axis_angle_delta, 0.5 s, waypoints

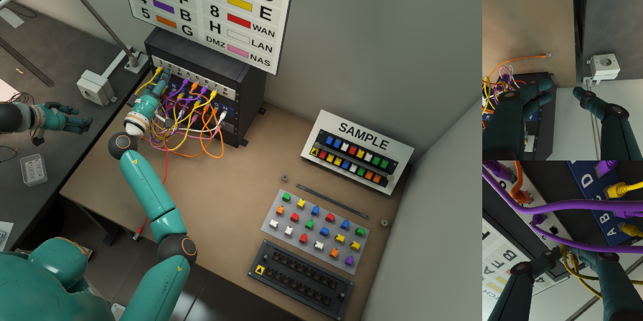R 684 72 292, 100 9 4, -1 53 -85, 12, tips 0 -7 144, 12 11 144, -12 33 146. L 500 253 197, 62 -11 -78, 19 98 1, 31, tips 0 25 145, 12 -24 147, -12 -24 146. Base. Camera 162 -395 1171, 40 17 -90, 46 -89 3

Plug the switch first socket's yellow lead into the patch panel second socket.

right position: 1.7 -0.5 -0.5; rotation: -0.07 0.73 -0.69 0.5; gripper: 0.0; thumb: 0.0 1.4 -0.7; index: 0.0 -2.2 -1.1; middle: 0.0 0.0 0.0
left position: 0.2 0.0 -0.1; rotation: -0.08 1.00 -0.01 0.1; gripper: 3.1; thumb: 0.0 0.0 0.0; index: 0.0 0.0 0.0; middle: 0.0 0.0 0.0
base: 0.0 0.0 0.0
